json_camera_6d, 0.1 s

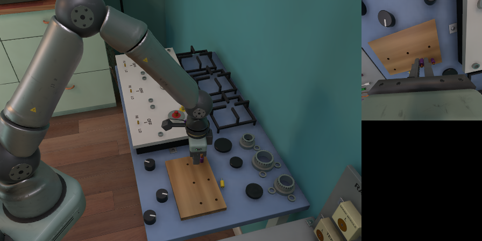R 47 118 994, 0 72 69, -4 -69 72, 11. Base. Camera 854, 0 -72 -69
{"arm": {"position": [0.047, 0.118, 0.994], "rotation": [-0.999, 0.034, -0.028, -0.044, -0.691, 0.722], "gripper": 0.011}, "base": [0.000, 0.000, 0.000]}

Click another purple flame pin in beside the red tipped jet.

{"arm": {"position": [0.041, 0.073, 1.022], "rotation": [-0.999, -0.027, 0.034, 0.043, -0.691, 0.722], "gripper": 0.000}, "base": [0.000, 0.000, 0.000]}
